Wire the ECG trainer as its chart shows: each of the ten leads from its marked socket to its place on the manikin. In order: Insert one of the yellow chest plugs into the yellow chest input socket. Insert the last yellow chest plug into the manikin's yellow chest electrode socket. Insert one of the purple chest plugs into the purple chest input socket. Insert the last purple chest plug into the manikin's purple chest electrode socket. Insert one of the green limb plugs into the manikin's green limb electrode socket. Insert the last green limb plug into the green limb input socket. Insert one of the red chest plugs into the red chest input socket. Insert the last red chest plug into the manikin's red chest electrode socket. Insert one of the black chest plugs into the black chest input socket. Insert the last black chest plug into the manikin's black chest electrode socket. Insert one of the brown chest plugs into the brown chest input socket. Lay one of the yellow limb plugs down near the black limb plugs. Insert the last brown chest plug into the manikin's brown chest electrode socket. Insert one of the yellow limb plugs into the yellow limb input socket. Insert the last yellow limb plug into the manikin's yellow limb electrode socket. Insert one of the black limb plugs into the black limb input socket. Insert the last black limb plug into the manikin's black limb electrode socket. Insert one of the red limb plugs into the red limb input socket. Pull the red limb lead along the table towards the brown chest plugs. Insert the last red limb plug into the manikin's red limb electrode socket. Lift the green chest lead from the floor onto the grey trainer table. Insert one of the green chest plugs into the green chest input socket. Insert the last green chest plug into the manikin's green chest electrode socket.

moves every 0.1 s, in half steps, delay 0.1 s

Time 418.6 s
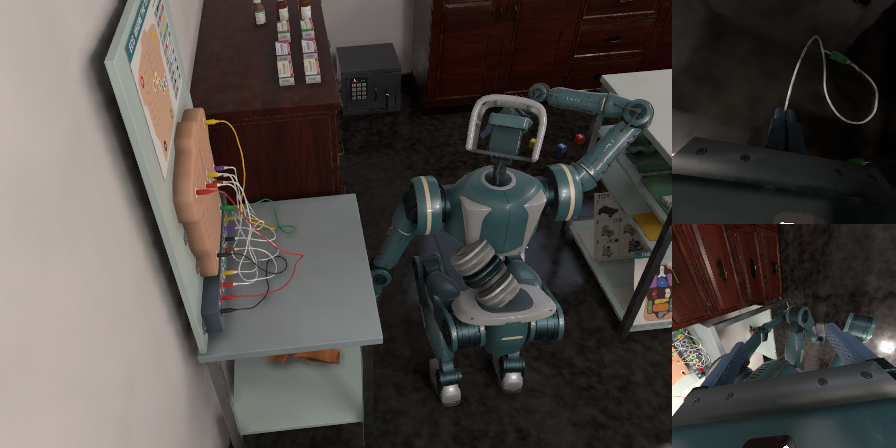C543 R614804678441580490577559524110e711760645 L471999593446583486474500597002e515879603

hold
hold
hold
hold
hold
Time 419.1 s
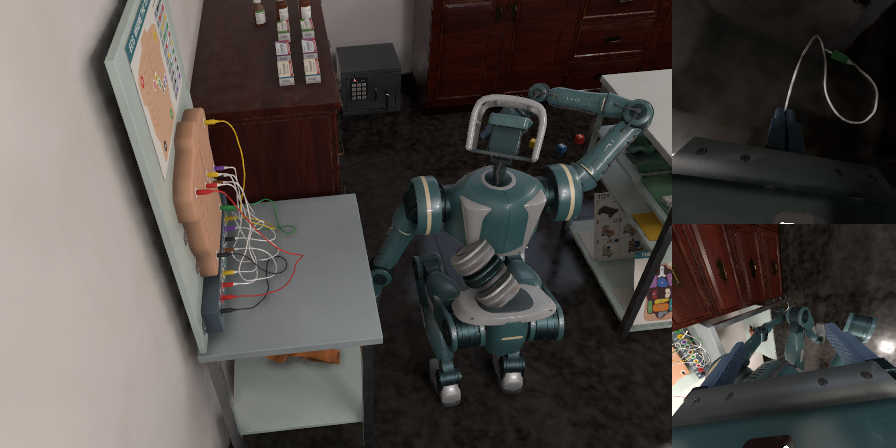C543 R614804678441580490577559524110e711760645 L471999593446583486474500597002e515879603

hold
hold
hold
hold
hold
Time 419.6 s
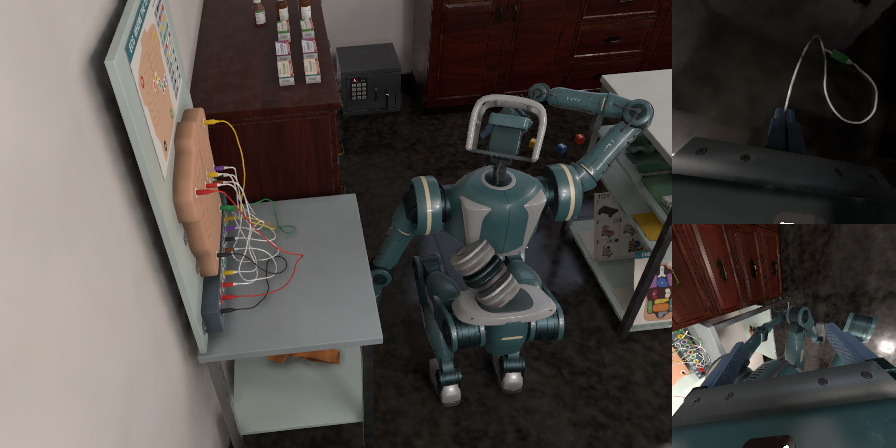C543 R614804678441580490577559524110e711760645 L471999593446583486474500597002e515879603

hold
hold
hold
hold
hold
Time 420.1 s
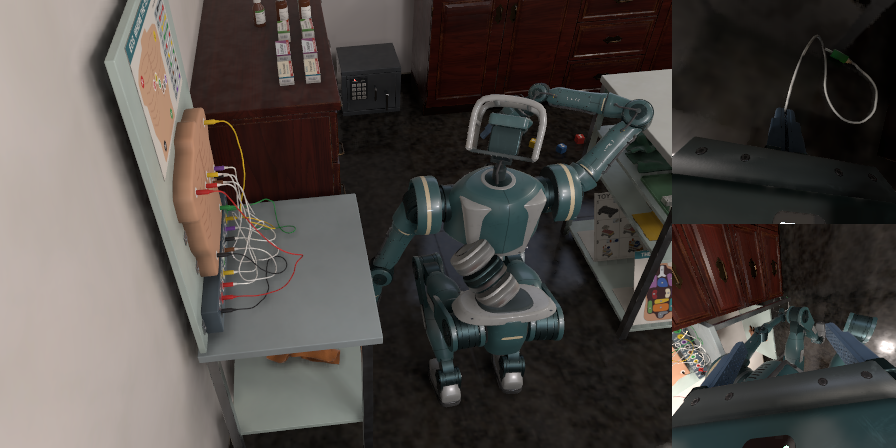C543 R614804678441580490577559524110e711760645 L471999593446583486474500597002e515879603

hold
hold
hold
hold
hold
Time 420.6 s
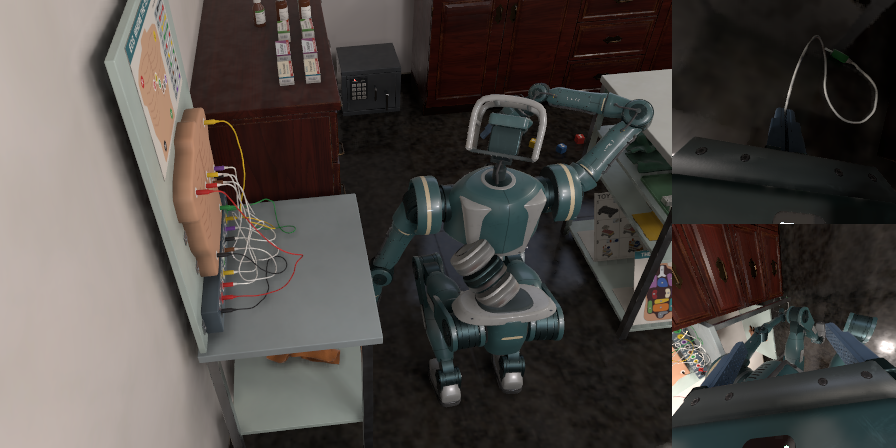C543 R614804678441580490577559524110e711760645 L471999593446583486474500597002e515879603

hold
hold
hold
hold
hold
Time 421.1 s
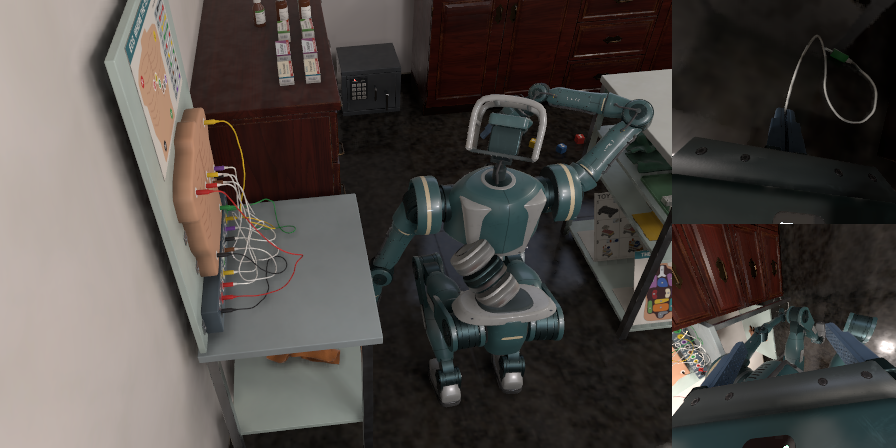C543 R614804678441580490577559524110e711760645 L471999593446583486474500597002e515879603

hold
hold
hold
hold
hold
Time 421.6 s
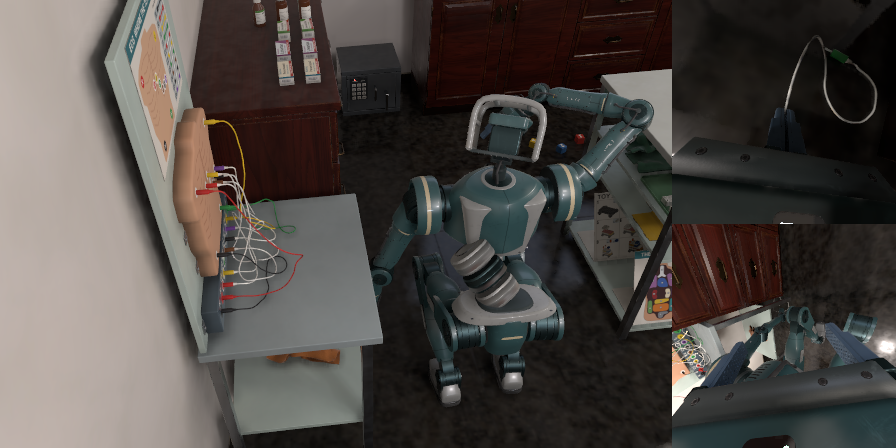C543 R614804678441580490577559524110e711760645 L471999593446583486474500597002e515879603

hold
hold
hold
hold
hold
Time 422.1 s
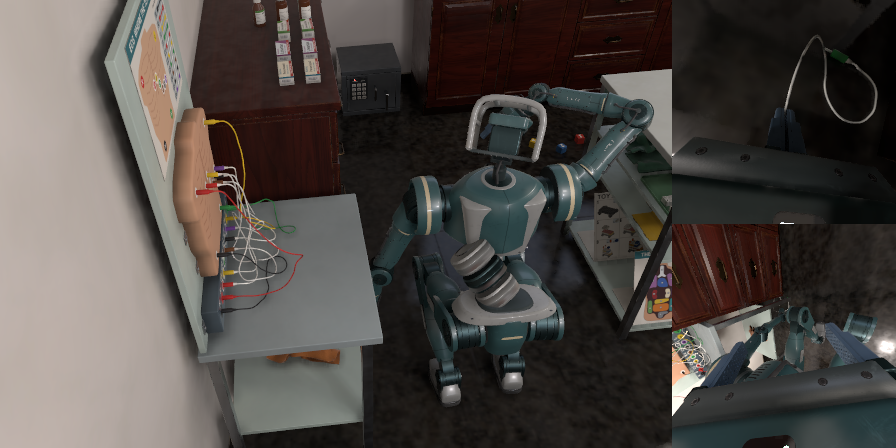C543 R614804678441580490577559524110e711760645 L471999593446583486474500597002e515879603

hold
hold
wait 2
B500500504
B499499514
B499497526
